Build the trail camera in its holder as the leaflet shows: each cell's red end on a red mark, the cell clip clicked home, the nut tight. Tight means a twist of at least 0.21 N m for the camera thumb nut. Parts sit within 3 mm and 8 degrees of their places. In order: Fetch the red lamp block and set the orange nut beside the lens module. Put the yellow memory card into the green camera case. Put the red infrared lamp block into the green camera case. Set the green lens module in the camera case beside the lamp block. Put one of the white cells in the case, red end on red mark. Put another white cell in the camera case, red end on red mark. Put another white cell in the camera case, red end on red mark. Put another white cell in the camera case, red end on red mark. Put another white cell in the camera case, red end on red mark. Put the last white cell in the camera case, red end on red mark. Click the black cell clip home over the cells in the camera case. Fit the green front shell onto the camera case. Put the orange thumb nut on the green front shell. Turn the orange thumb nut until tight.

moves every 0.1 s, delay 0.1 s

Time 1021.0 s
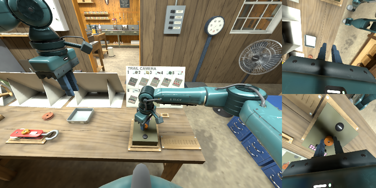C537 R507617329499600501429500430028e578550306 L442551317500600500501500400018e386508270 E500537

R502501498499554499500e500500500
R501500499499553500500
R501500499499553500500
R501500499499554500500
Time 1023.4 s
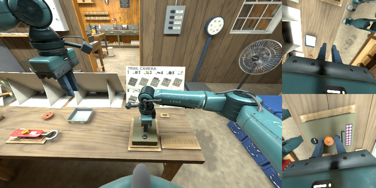C537 R507617328500600500491500600037e578555306 L442551317500600500501500400018e386508270 E500537

R500499500501447500500
R500499500500447500500e500493501
R500500500500447500500
R500501500501446500500
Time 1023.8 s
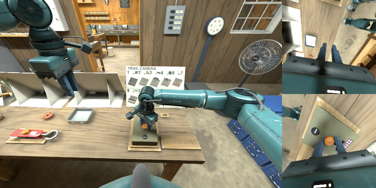C537 R507617328500600500424500565037e578553306 L442551317500600500501500400018e386508270 E500537

R500500500501446500500
R500499500501446500500
R500500500501446500500
R500500500500446500500
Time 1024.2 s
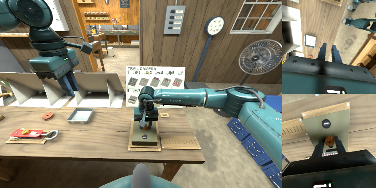C537 R507617328500600501401500487037e578551306 L442552317500600500501500400018e386508270 E500537

R500500500500447500500
R500500500501447500500e499494501
R500500500501446500500
R500500500501446500500
